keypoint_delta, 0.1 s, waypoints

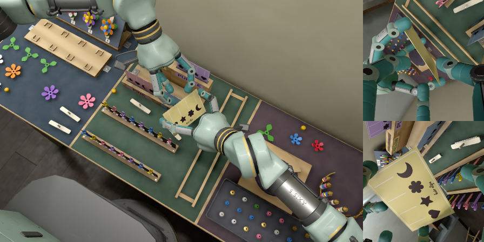R 39 701 276, -49 65 59, -46 38 -80, 120, tips 0 -72 147, 54 31 148, -61 35 147. L 5 634 317, 37 81 -45, -53 59 62, 40, tips 0 28 147, 24 -14 147, -24 -14 146. Base. Camera 897, 3 93 36, 100 -3 0

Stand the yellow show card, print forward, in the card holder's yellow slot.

R500500500493506488506495511t500504501i500500500m503495501 L513532485509490488495504506t500492500i493504500m506504500 B501500500
